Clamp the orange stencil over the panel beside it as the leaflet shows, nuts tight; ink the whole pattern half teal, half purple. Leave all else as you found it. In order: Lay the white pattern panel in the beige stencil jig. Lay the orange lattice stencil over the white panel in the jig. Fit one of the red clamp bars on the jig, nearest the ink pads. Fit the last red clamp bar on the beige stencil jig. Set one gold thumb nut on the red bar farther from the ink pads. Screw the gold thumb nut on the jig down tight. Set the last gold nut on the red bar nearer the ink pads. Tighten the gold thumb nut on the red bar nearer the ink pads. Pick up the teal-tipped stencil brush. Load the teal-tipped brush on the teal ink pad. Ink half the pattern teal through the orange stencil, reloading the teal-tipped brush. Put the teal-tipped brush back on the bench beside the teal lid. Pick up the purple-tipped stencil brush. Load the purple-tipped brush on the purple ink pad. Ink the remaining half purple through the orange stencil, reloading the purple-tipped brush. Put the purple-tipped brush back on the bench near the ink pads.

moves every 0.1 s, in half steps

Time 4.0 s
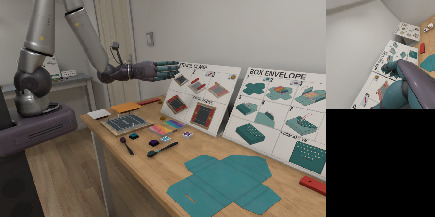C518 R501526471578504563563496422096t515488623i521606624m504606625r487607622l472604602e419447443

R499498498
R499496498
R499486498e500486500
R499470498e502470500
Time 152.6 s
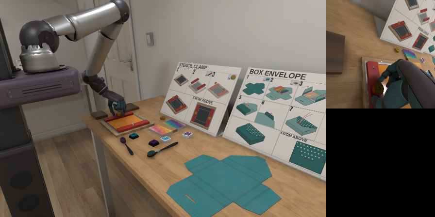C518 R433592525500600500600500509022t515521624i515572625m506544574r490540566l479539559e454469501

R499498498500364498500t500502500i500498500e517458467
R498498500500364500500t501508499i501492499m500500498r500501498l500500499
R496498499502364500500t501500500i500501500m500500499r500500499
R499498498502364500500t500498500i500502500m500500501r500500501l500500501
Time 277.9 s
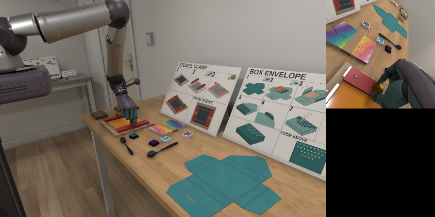C518 R456592488500600500551500414011t518528624i515563625m507545563r490543556l478542551e460477454

R506496501500516498500
R504496501500512498500
hold
hold
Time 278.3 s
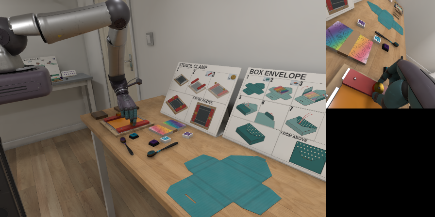C518 R457592488500600499545499411011t516529624i515564625m507545563r490543556l478542551e460477454

hold
R504496501502508500500
R504496499502512500500
R504496499502518500500
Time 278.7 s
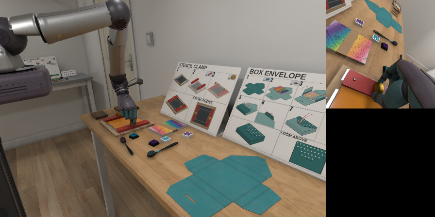C518 R457592488499600500541500409011t516529624i515564625m507545563r490543556l478542551e460478454

R504496499500518498500
R504496499500518498500
R504496499500518498500
hold
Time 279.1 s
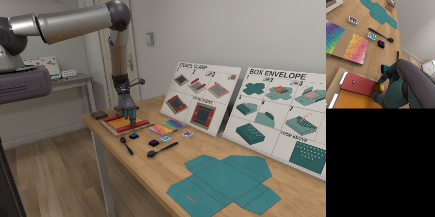C518 R457592488500600500532500405011t516529624i515564625m507545563r490543556l478542551e460479454

hold
hold
R502496499500508500500i509462479
R500496498500514500500
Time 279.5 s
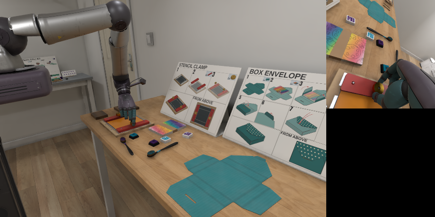C518 R457592488500600500529500404011t515529624i515564625m507545563r490543556l478542551e460479453

R500496498500518500500
R500496498500518498500e504512491
hold
hold
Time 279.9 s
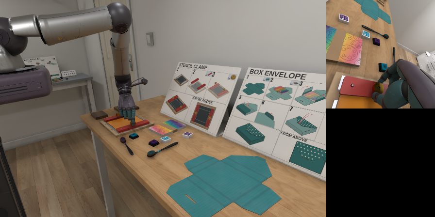C518 R457592488500600500521499402011t516529624i515564625m507545563r490543556l478542551e461481452

hold
R500496498502508500500
R500496498502514500500
R500496498500518500500
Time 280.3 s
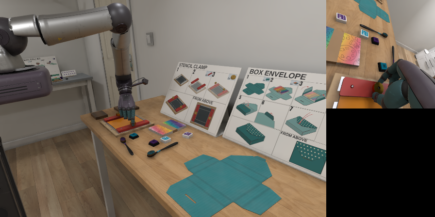C518 R456592488500600500517500401011t516529624i515564625m507545563r490543556l478542551e461481452

R500496498500518500500
R500496500500514500500
hold
hold
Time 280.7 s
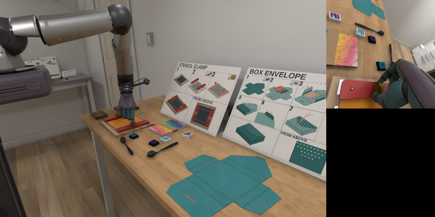C518 R457592488500600500510500401011t515529624i515564625m507545563r490543556l478542551e461482452

hold
R499496498500506500500
R499496498500512500500
R499496498500518500500
R498496500502518500500
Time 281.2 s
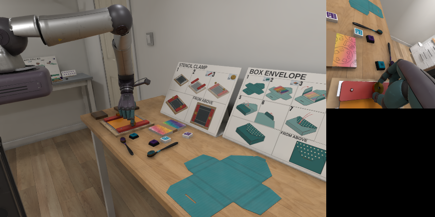C518 R457592488500600499505499400011t515529624i515564625m507545563r490543556l478542551e462482451

R498496500502514500500
hold
hold
hold
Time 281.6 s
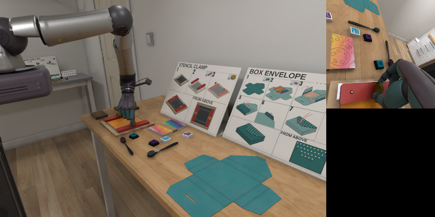C518 R457592488500600500500500400011t515529624i515564625m507545563r490543556l478542551e462483451

R498496500500508500500
R498496500500514498500
R498496500500518498500
R498496500500518500500
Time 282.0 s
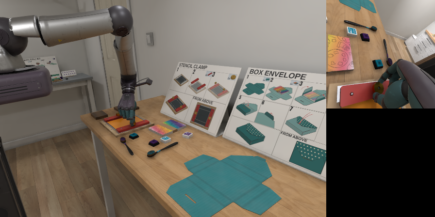C518 R457592488500600500493500400011t514529624i515564625m507545563r490543556l478542551e462483450

hold
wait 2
Rt508530488i506469486
Rt503511497i502489497
Rt500499500i500501500
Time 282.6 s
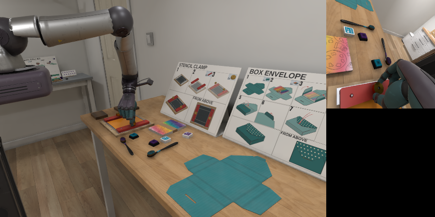C518 R456592488500600499489499401012t514528624i516565625m507545563r490543556l478542551e462484450

Rt500497500i499503500
Rt500496500i499505500
Rt501491500i500508500m500499505r500498503l500498504
Rt501494501i500508500m500499506r500498507l500499503
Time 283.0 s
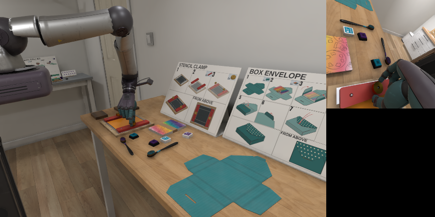C518 R456592488500600500489499401022t514521624i515572625m507544565r490542558l478540553e462484450

Ri500503500m500500506r500500505l501498506
Rt501500500m500500506r500500502
Rm499499505r500500502l500500503
Rl500500502
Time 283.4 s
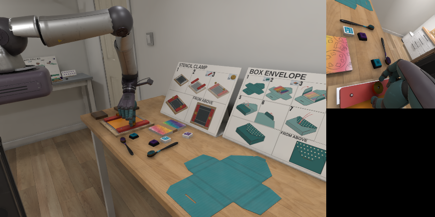C518 R456592488500600500489500401024t515520624i515574625m506543573r490541563l478540557e462484450

Rm500500502r500500502l500500502
Rr500500502
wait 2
R500492498r500499501
R500484498
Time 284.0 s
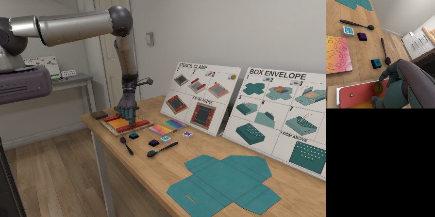C518 R457591488500600500489500401024t515520624i515574625m507544574r490541565l478539559e462484450

R499468496r500499501
R500456492502498499500t500503500i500497500
R504450476503494495500t501510498i501489498m500500499r500500499
R510454459506488491500t500503500i500497500m500500501r500501500
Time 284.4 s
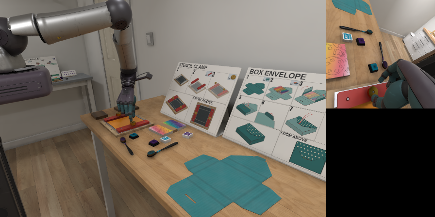C518 R457584486502600501491501400015t516526623i516567625m507544573r490540565l478539559e462478447

R516468438510480486500t501512498i502487497m500500499r500500499l501500499
R521482419511474482500t499497501i499504501m500500501r500500501l501500500
R524492405511470480500
R526496397512468476500l500500501e494450424
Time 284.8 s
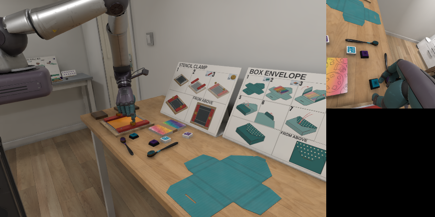C518 R461581473512599509507508401017t515525624i515569625m507544574r490540566l479539559e462468437

R529498394510468476500e492454426
R527500393511468474500e489460429
R526500395509468473500e488464433
R527500393507466471500e486472433
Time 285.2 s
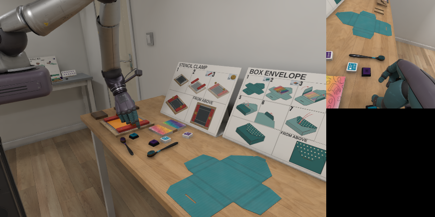C518 R467581455524595518528511405019t515523624i515570625m507544574r490540566l479539560e461460424

R526500395507468471500e487482431
R526502395505468470500e489492429
R526502397505470470500e490504425
R526504397503470470500e489516419
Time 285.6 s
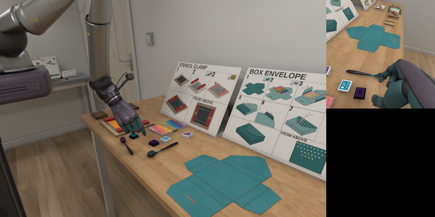C518 R473582436536589527547508412019t515523624i515570625m507544574r490540566l479539560e458458411

R523506407503472472500
R520508420502476474500
R514506444501482480500
R510504461501488486500
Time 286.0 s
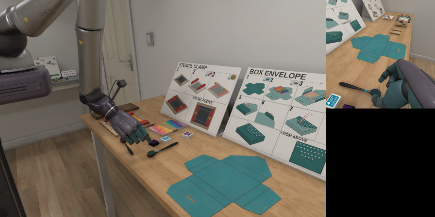C518 R477583424544583534560501420019t515523624i515570625m507544574r490540566l479539560e457462399

R503502480500494492500
hold
hold
hold
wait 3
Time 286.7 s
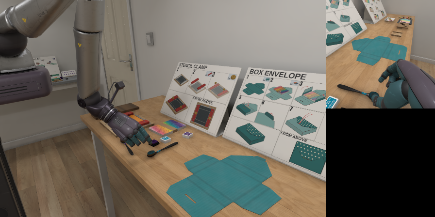C518 R477583422546582535561500421019t515523624i515570625m507544574r490540566l479539560e456463396

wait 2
R500506502
R503516505
R508534508500498500500
R514546512502496500500
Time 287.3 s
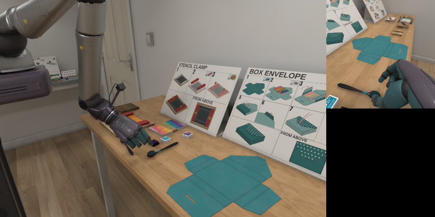C518 R478586423546582535561500421019t515523624i515570625m507544574r490540566l479539560e458466397

R514552512
R510548509
R505540505
R501532502
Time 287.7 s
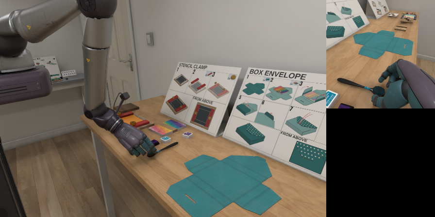C518 R480594424545582536562501422019t515523624i515570625m507544574r490540566l479539560e460474398

R500522502
R498514500
R498506500
hold
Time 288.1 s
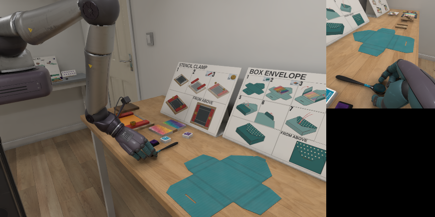C518 R480598425545582536562501422019t515523624i515570625m507544574r490540566l479539560e461478398

hold
Rt500505500i500495500
hold
Rt500505500i500494500
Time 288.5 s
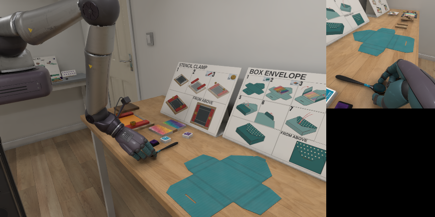C518 R480598425545582536562501422013t515527624i515566626m507544574r490540566l479539560e461478398

Rt500504500i500494500
Rt500503500i500494500
Rt500503500i501494500
Rt500500499i500498499m500500499r500500499
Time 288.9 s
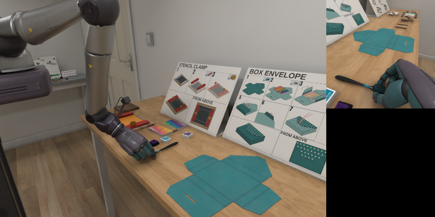C518 R480598425545582536562501422009t515529625i515562626m507544574r490540566l479539560e461478398

Rl500500499
hold
Rt500501500m500500499r500500499
R498498500l500500499
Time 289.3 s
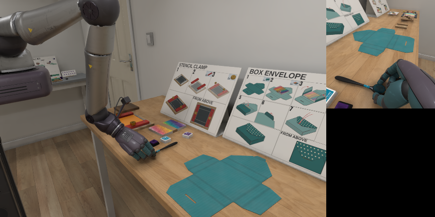C518 R480598425545582536562501422010t515528624i515562625m507544573r490540565l479539559e461478398

R500490500
R501478502
R503458505m500500499
R506442508
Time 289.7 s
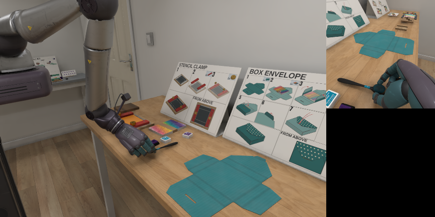C518 R481593425545582536562501422010t515528624i515562625m507544573r490540565l478539558e460475398

R514428512t501502500
R518424517
R524424520
R525430523t500501500e476426515
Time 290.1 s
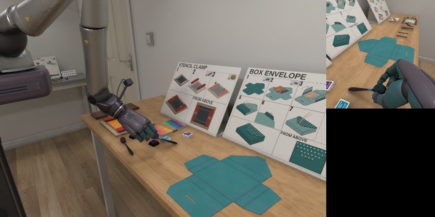C518 R485581428545582536562500422009t515529624i515562625m507544572r490540565l478539558e457461401

R522446520
R517462515
R508478508500498500500
hold
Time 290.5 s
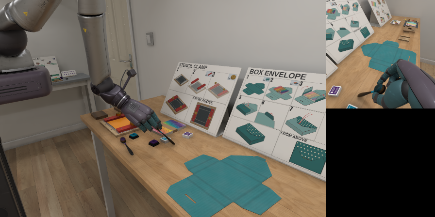C518 R488574431544582536563501422009t515529624i515562625m507544572r490540565l478539558e454452403

hold
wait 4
R499500498
hold
hold
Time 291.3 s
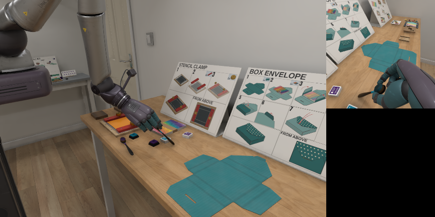C518 R488574430544582536563501422009t515529624i515562625m507544572r490540565l478539558e454452402

hold
R498498500t500504499i500498500
R498496500t500505499i500497500m500500498r500501498l500500499
R498490500498500501500t500505499m500500497l500500498
R500480500495500505500i501495499r500500497
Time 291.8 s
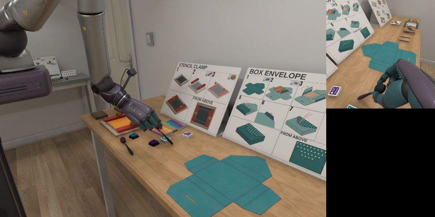C518 R488574430544582536563500422008t515530624i515562626m507544570r490541563l478539557e454451403

R501462502491500510500t500505499m500500498r500500498l501501498
R505444503488500516500
R505428505483500520500
R506420508480498524500
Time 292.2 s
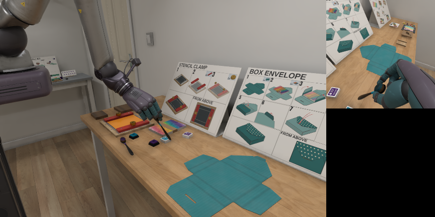C518 R489564430536589529563500422008t515530624i516561626m507544569r490541561l479540555e447439409

R505424512478492523500
R505438514480484522500
R501460513481476520500
R497478512481470518500e468472521
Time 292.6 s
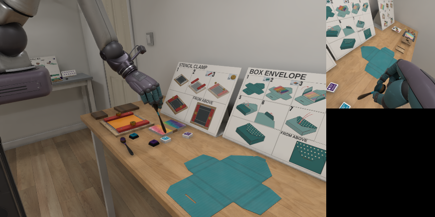C518 R489555432521596520570499429008t515530624i516561626m507544569r490541561l479540555e436424419

R495490511483466516500
R496494509484464515500
R495496511483462512500
R495498513483462510500
